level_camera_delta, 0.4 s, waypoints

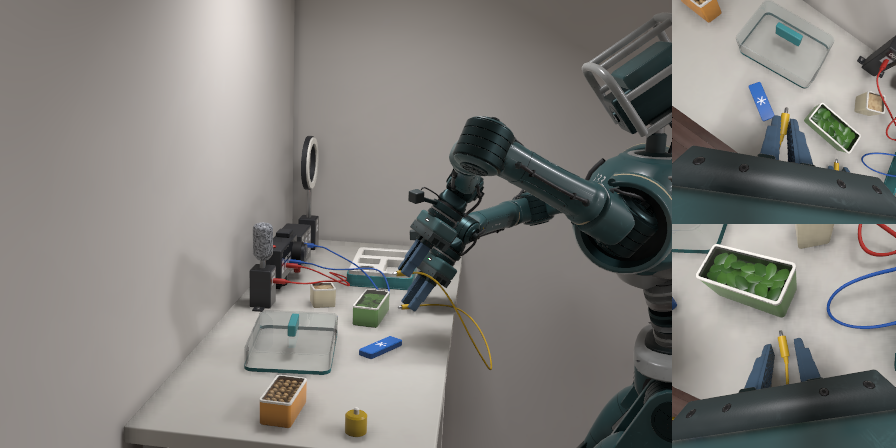R 185 650 1849, -55 81 -18, -31 1 95, 29. L 155 514 1669, -55 82 -14, -24 1 97, 11. Base. Camera 666, 1 25 97, 100 -2 0

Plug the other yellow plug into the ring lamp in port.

R500502500500500499471 L500500500500500500490 B500500500
